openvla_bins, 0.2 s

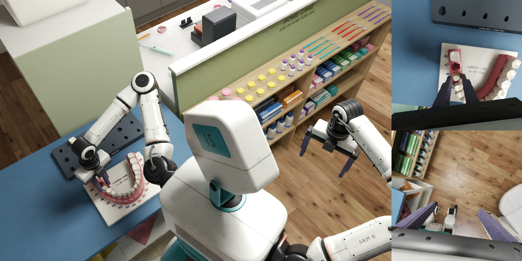R 423 107 1088, 4 61 79, 79 46 -40, 128. L -369 219 1296, 4 61 79, 60 -64 47, 28. Base. Camera 1235, -4 -61 -79

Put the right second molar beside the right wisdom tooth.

128 128 128 128 128 128 255 127 118 116 128 128 128 57 128 128 128
